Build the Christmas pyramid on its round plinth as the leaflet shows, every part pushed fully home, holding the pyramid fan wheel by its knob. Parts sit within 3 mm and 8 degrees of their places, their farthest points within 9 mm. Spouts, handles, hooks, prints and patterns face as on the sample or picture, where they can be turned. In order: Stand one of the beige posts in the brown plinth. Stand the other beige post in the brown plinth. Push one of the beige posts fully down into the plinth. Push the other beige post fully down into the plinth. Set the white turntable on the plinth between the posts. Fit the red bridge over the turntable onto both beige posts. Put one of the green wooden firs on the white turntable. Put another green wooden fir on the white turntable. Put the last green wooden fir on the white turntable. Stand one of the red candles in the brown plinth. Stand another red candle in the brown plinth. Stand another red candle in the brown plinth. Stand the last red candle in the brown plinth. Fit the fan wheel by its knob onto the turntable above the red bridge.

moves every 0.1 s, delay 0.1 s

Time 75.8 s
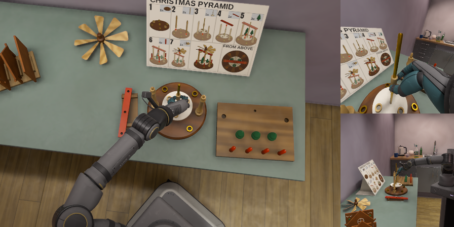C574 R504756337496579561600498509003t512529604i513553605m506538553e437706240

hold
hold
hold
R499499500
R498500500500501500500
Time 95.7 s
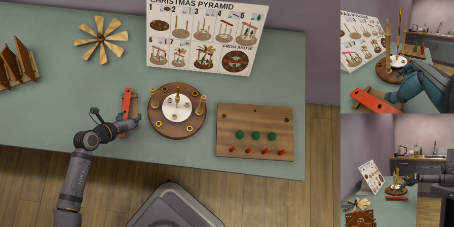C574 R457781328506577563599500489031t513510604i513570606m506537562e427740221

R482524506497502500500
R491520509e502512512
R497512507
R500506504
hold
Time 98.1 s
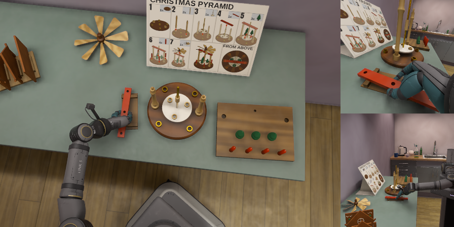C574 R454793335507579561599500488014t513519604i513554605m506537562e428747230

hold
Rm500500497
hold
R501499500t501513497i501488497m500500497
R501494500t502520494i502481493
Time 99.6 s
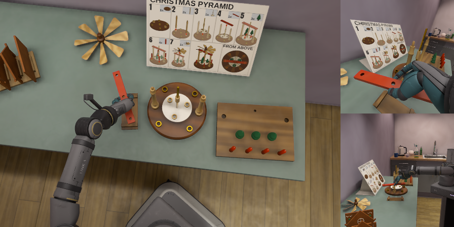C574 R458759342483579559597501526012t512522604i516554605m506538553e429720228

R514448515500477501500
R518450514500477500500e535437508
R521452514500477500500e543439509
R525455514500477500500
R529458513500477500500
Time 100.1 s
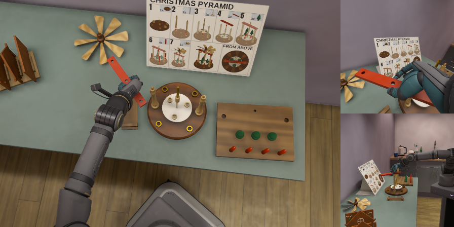C574 R465738348464579549582502557012t513521604i516554605m506538553e444693232

R535463512500476500500
R540469510500476500500
R546475507500476501500t504521493i500480492
R549481503500477501500
R551484498501477501500
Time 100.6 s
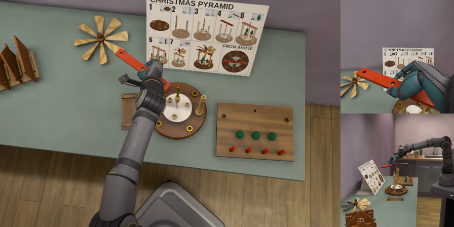C574 R482725351449579533558503581012t516521604i513554605m506538553e473676238

R551487492501476500500
R548491483501477500500
R542497475501478500500
R533505473501481500500
R524513476500484500500
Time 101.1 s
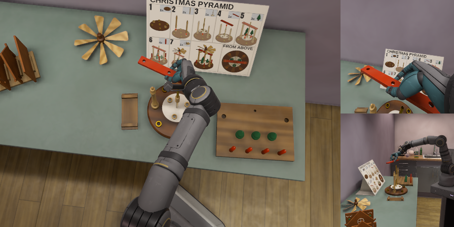C574 R501722343440578516528502596012t517521604i513554605m506538553e486675242

R515519484499488500500
R508520491499492500500t499521493
R503514497
hold
hold
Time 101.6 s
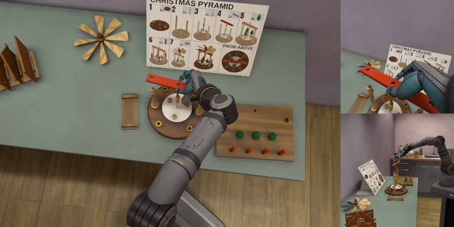C574 R505729338439578509517502599012t516521604i513554605m506538553e488676246

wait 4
R499500500
Rt499521493
hold
R499500501
hold
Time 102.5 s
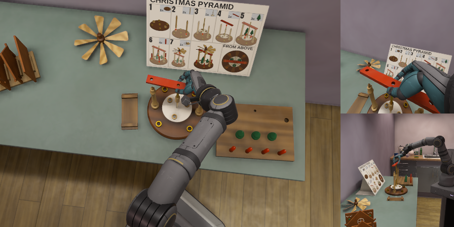C574 R505729338439579509517503598012t514522604i513554605m506538553e488676246

hold
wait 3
R499500500501499500500
R499502499503497499500
R499503499504496498500
R500503500
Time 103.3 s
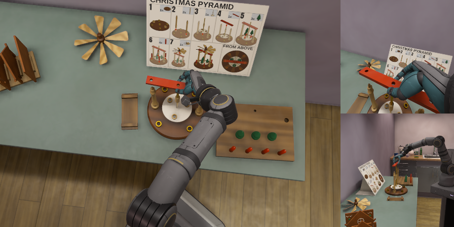C574 R505729338439579509515501599012t514522604i513554605m506538553e488676245

R500503500
R500505500
R499507500
R499507501t500521493
R499507501e496502505
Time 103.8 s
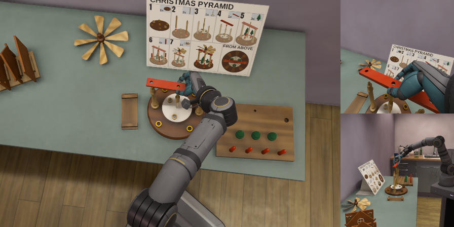C574 R505732338440579509513499599012t514522604i513554605m506538553e488676246

R500507501
R500507500
R500507500
R500507500
R499507501
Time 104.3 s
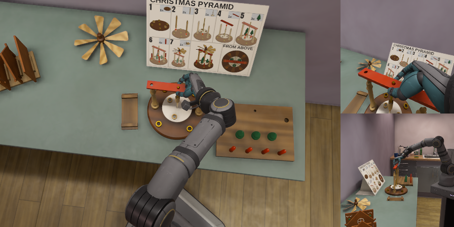C574 R505735338440579509513499599012t513522604i513554605m506538553e487677248

R499507501
R499507501
R500507500
R500507500
R500506500
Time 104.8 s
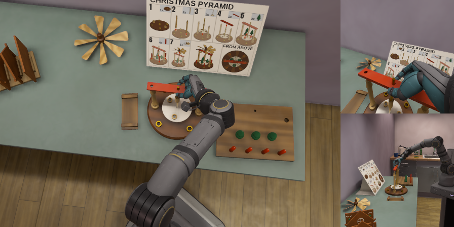C574 R505738338440579509514499599012t513522604i513554605m506538553e487678249

R499504501
hold
hold
hold
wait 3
R500500500498502501500
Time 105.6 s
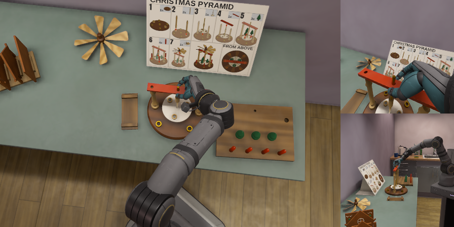C574 R505739338440579509514499599012t513522604i513554605m506538553e487678250

R500501500497504501500
R500501500498504501500
hold
R499500500
hold
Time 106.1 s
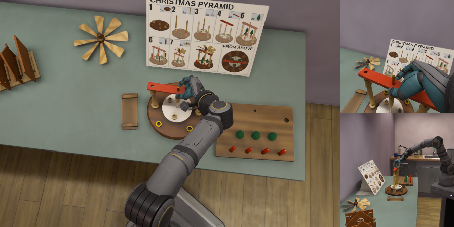C574 R505740338439579510517501598012t513522604i513554605m506538553e487677249

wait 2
R499501500499500501500
R499502500
R499504501
R500504501
R500504500
R500504500
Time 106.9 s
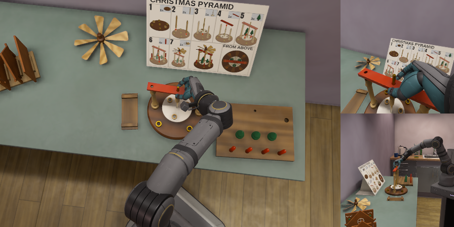C574 R505741338438578509517502598012t513522604i513554605m506538553e487678250

R499504500
R499505501
R499505500
R499505500
R499505500
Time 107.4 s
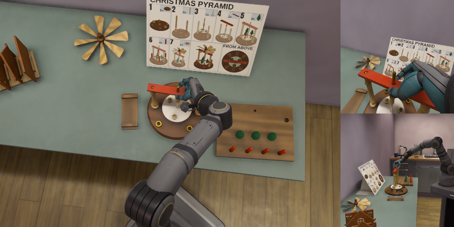C574 R505743338438578509517502598012t513522604i513554605m506538553e487678251

R499505501
R500505501
R499506501
R499507500
R499500501
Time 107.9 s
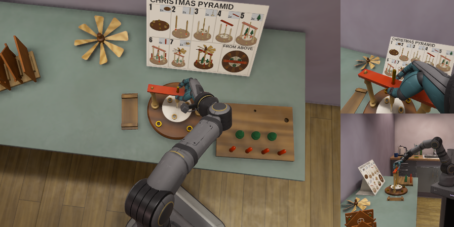C574 R505744338438578510517501598012t513522604i513554605m506538553e487679251

hold
R499498501
hold
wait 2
Rt501512497i502488497
R500499500t500501500i500499500
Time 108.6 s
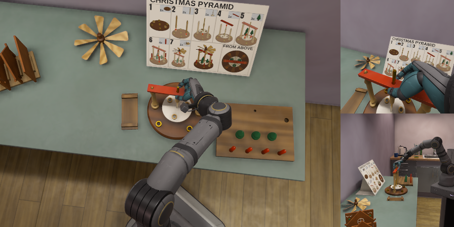C574 R505744338438578509517502598014t513520604i512555606m506538553e487679251

R500498500t500499500i500501500
R499496500t500499500i500501500
R499493500t500498500i500501500
R500490500500501499500t500498500i500502500
R501483498499500495500t500496500i500505500m500499503
R504476496499500491500t500498500m500500505
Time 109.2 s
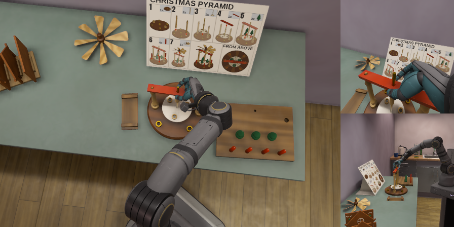C574 R505741338440579509518502598018t512518604i512558606m506538553e487677249

R509476493498500485500m500500505
R515480492497500482500m499500505
R519486492496500479500m499499504
R522490495496500478500m500499504
R523494498497500478500m500500502
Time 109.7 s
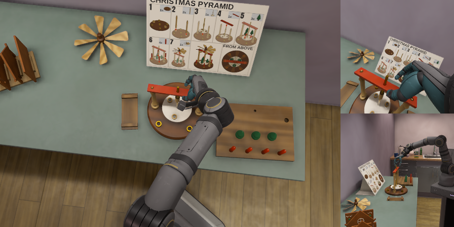C574 R512733335462592506518501598020t512517604i512562606m505537560e487674241

R523498501497499479500m500500502
R517506502497500483500
R510511502498500487500
R503511502499500492500
hold
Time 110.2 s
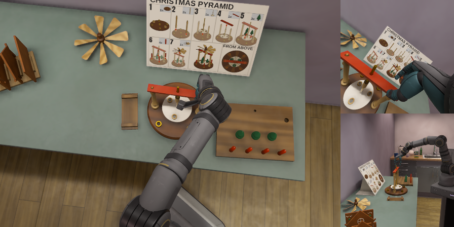C574 R520735335485599503518500598020t512517604i512562606m505537562e484675242

R500502501
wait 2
Rt500503500i500496500
R500501501t500505500i500494500
Ri500494500
R500502501t500504500i500493500
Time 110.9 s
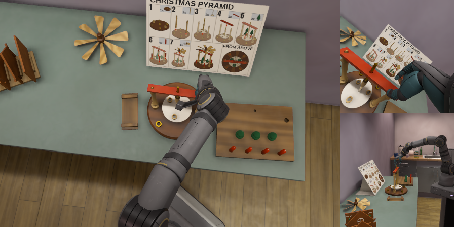C574 R520736335486599502518500598014t513520604i513557606m505537562e484675243

R499503501t500504500i500493500
R499504500t500504500i501493500
R499504500t500504500i501494499
R500504500t500504500
R500505501t500504500i500498500
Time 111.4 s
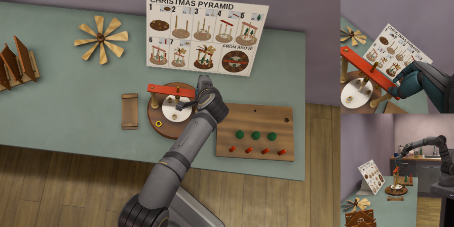C574 R520738335486599502518500598004t513526604i514548605m505537562e484675243

R500505501t500504500
R499505501t500505500
R499505500t500507498i501492497m500500499
R499506500t500502500i500499500m500499500
R500507500i500501500m500500501
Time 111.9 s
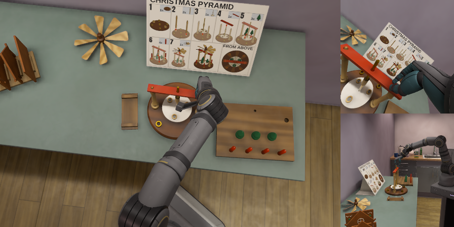C574 R520740335486599503518500598000t513532604i514544604m505537562e484675244

R500507500m500500501
R500509500
R500510500i499504501
R499510500i499505502
R499511500t499498501
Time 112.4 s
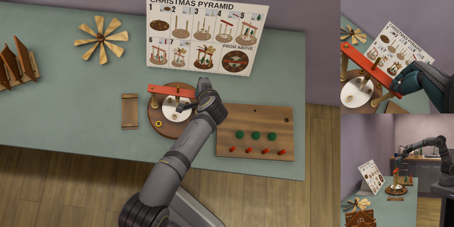C574 R520741335486599503518500598000t513533604i514545604m505537563e484675244

R499513501
R499515501t499496501i499505501e496503506
R500501503500500500500
R499501502499500500500t499495502i499506501
hold
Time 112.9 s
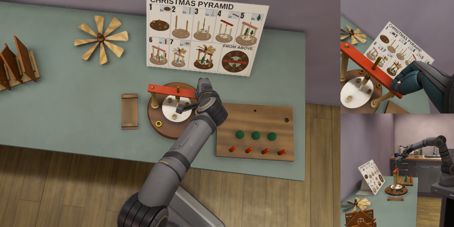C574 R520741336486599503518499598000t513533604i513547605m505537563e483676244

Rt499495502
Rt500495501
R500502500
Ri500500501
R500498499t500490500i499505500
